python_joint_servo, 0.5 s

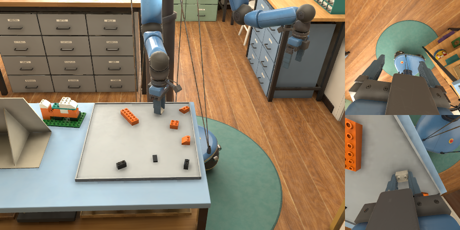R joints 34 -13 111 0 -98 121, 306 -369 887, 0 0 -100, -42 91 0, 31. L joints 0 21 92 0 -113 0, 551 217 1007, 0 0 -100, 0 -100 0, 94. Torso joints 794. Base. Camera 1158 -1092 1698, -58 55 -60, 67 74 2
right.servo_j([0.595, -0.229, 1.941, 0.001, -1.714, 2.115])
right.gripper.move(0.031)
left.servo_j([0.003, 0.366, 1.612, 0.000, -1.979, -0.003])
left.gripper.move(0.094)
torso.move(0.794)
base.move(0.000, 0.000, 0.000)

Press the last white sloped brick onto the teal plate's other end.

right.servo_j([0.613, -0.222, 2.018, 0.001, -1.798, 2.080])
right.gripper.move(0.000)
